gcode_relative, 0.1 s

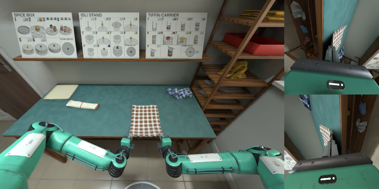R 446 -124 827, 89 9 -45, -45 -3 -89, 3. L 443 70 827, 87 -20 -45, 45 -5 89, 3. Base. Head 0 42. Camera 137 0 1470, 74 0 -67, 0 -100 0

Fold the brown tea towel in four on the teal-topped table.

T1 G91 G1 X1.1 Y-0.1 Z11.5 A0.0 B3.4 C0.0 S0.0
T2 G91 G1 X1.8 Y-0.1 Z11.5 A0.0 B3.5 C0.0 S1.0
